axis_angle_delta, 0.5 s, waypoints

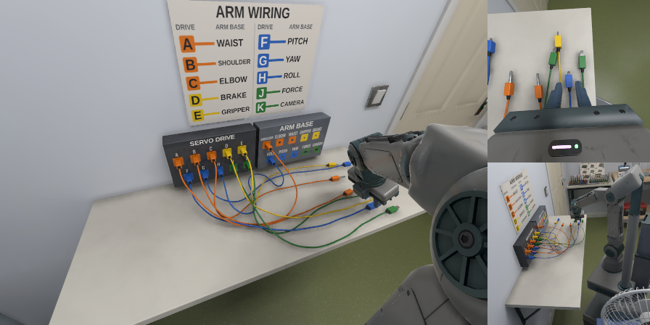R 447 -176 45, 24 -44 -86, -87 -49 0, 26. Base. Head 6 36. Camera 11 159 464, 81 9 -58, 11 -99 0

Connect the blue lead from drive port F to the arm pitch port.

position: 0.2 -0.8 -1.2; rotation: 0.26 0.33 -0.91 1.6
base: 0.0 0.0 0.0
